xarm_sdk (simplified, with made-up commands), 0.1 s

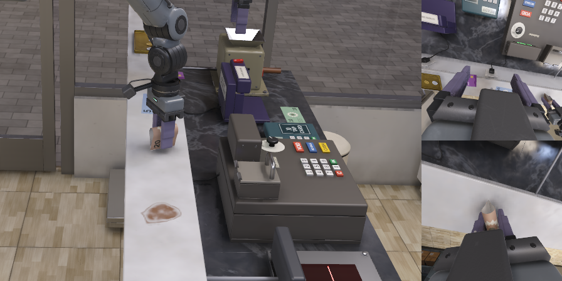R 428 -391 1124, 0 0 -100, 43 -90 0, 28. L 643 -8 1297, 0 0 -100, 0 -100 0, 94. Base. Camera 333 -1875 1890, 12 88 -45, 99 -10 8
right.set_servo_cartesian([428.0, -391.5, 1124.5, 180.0, -0.1, 25.8])
right.set_gripper_position(256)
left.set_servo_cartesian([642.6, -8.5, 1297.4, 179.9, -0.3, 0.0])
left.set_gripper_position(850)
base.move(0.0, 0.0, 0.0)

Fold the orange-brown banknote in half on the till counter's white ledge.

right.set_servo_cartesian([428.2, -391.3, 1124.6, 180.0, 0.0, 25.7])
right.set_gripper_position(166)
left.set_servo_cartesian([642.7, -8.4, 1297.4, 179.9, -0.3, 0.0])
